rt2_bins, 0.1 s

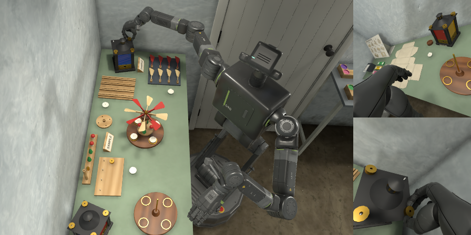R 25 -868 179, 0 0 -100, 53 -85 0, 20, tips 16 28 124, 24 64 125, 6 64 125, -10 40 65, -21 39 60. L 482 203 287, 0 0 -100, -100 0 0, 96, tips 15 12 123, 21 -106 124, 4 -106 125, -13 -107 122, -28 -104 102. Base. Camera 939 374 1521, -45 -37 -81, -74 67 10

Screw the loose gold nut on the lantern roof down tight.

0 128 128 128 128 128 121 248 129 137 125 127 124 126 128 123 125 128 128 126 128 128 126 128 128 128 128 128 128 0 128 128 128 128 128 128 128 128 128 128 128 128 128 128 128 128 128 128
